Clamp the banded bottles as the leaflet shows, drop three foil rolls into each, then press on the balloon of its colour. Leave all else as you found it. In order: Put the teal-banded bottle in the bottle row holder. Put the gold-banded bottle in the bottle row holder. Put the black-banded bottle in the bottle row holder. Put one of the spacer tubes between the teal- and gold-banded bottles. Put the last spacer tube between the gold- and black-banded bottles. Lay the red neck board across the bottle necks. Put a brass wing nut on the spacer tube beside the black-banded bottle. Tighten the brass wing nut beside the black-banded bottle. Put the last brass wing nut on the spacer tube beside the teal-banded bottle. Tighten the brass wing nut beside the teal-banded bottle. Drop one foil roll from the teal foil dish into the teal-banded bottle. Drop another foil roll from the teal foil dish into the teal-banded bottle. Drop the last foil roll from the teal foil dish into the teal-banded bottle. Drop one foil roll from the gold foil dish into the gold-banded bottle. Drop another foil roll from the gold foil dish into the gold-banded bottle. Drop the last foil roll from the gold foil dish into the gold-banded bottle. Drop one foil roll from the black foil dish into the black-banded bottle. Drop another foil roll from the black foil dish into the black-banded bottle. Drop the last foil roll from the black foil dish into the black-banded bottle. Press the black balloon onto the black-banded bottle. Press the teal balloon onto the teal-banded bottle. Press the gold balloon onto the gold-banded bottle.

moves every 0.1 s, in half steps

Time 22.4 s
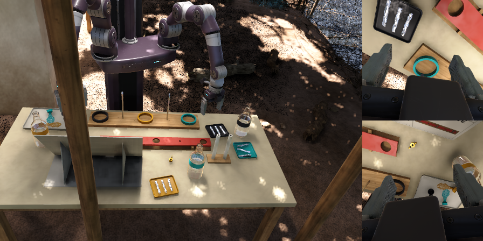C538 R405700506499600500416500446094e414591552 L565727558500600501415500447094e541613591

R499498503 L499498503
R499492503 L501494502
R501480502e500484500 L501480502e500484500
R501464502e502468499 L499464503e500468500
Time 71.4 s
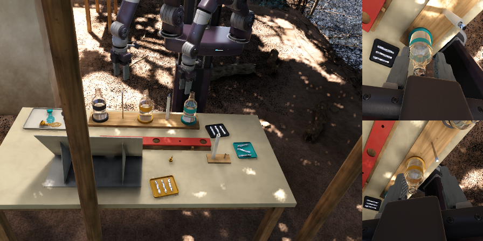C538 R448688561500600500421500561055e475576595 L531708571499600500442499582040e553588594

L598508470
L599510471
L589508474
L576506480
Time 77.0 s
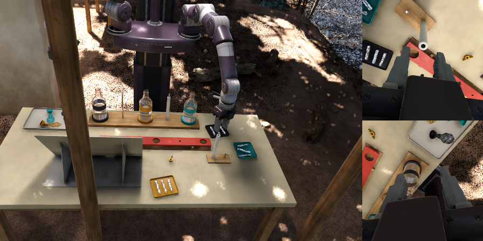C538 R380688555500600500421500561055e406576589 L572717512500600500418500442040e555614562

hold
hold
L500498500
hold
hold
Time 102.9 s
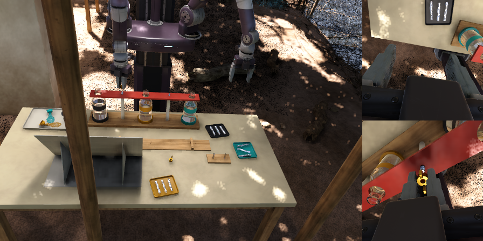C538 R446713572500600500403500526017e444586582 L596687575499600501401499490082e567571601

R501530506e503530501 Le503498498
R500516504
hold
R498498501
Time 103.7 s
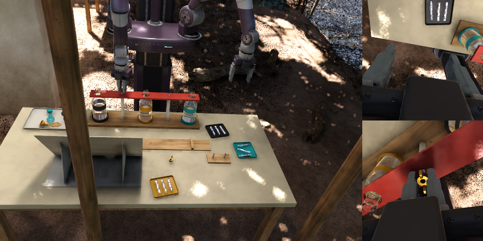C538 R447717572500600500403500526017e445590582 L596687575499600501401499490082e567571601

R499510503
R498510504
R497508502
R498506501
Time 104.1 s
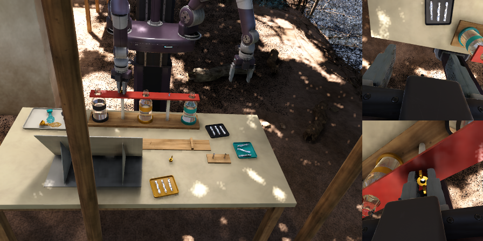C538 R447720573500600500403500526017e445593582 L596687575499600501401499490082e567571601

R499508503
R498508501
R497504502
R498498501
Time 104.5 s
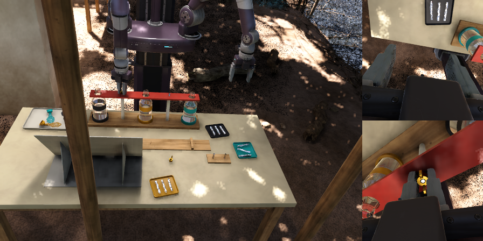C538 R447721573500600500403500526017e444594582 L596687575499600500401499490082e567571601

hold
hold
hold
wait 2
R497498502500548500500
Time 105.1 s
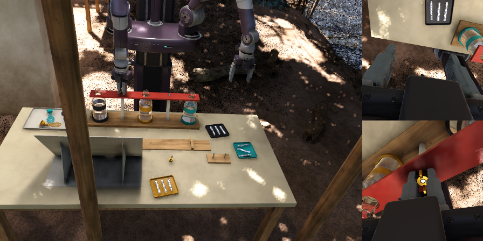C538 R447721573500600500403500526017e445594582 L596687575499600501401499490082e567571601

R497498502500596500500
R497498502500616500500
R497498502500618500500
R497498502500618500500
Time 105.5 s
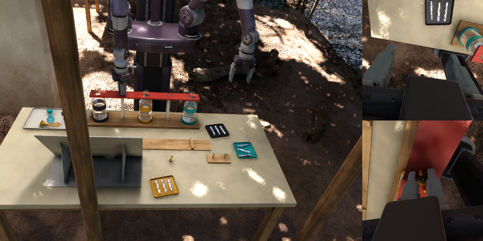C538 R447721573500600500449500586017e445594581 L596687575499600501401499490082e567571601

R497498502500612500500
R497498502500572500500
R497498502500526500500
hold
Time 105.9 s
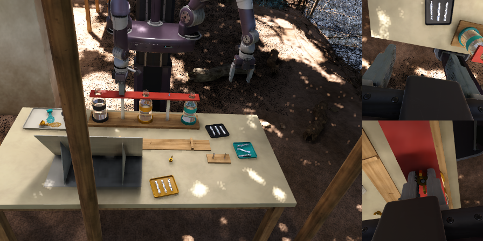C538 R447721573500600500500500600017e445594581 L596687575499600501401499490082e567571601

hold
R497498502500500500529
R495496503
R492486509500498500500
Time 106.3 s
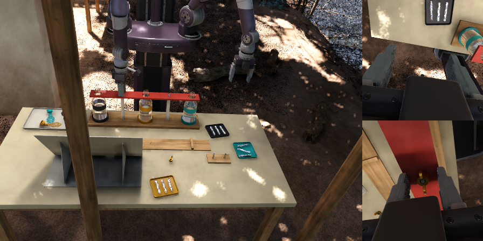C538 R446720573500600500500500600046e444594581 L596687575499600501401499490082e567571601

R487480517500494500500
R475484517500488500500
R464494514500480500500
R463500516500474500500
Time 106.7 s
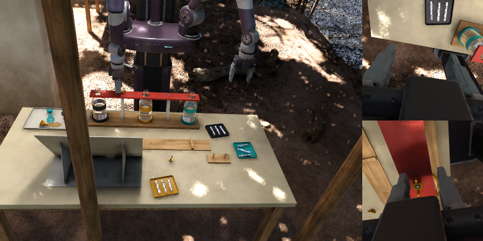C538 R441718576501600500489500599046e440591585 L596687575499600501401499490082e567571601

R468500521500472500500
R483500526499470503500
R496500530499470503500
R513500532500470500500
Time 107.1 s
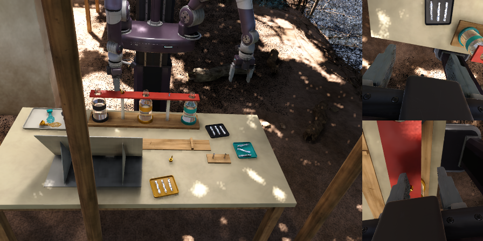C538 R438718580500600499468501595046e438591589 L596687575499600501401499490082e567571601

R526500529502472499500
R532500523502472499500
R536498514502470499500
R534498499500470500500
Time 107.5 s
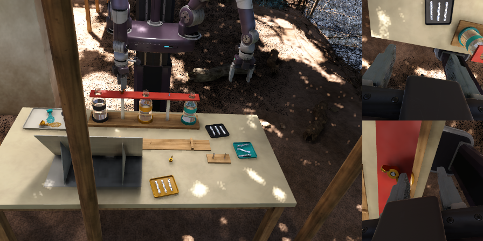C538 R445718584500600500448500586046e443591593 L596687575499600500401499490082e567571601

R525498488500470500500
R514500476501470497500
R501500465501470497500
R486498460499472498500
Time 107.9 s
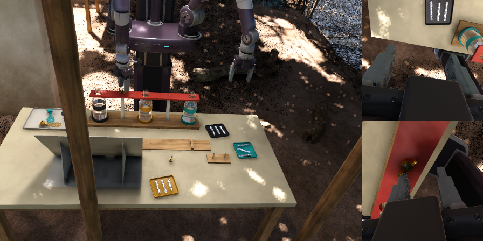C538 R447718579500600501431499572045e445591588 L596687575499600500401499490082e567571601

R476498454497472499500
R467498454498472501500
R460500463498472501500
R459502477498470501500
